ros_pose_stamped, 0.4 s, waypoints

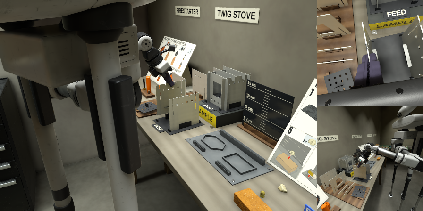R 693 186 168, 49 -19 -85, -37 -93 0, 2. Base. Camera -136 -484 520, 68 62 -39, 65 -75 -4
pose: {position: {x: 0.6927, y: 0.1858, z: 0.1681}, orientation: {x: 0.945, y: -0.179, z: 0.270, w: 0.052}}
gripper: {position: 0.0016}
base: {forward: 0.0000, left: 0.0000, turn_left: 0.000}

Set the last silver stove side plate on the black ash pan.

pose: {position: {x: 0.6922, y: 0.1852, z: 0.1455}, orientation: {x: 0.944, y: -0.179, z: 0.271, w: 0.052}}
gripper: {position: 0.0000}
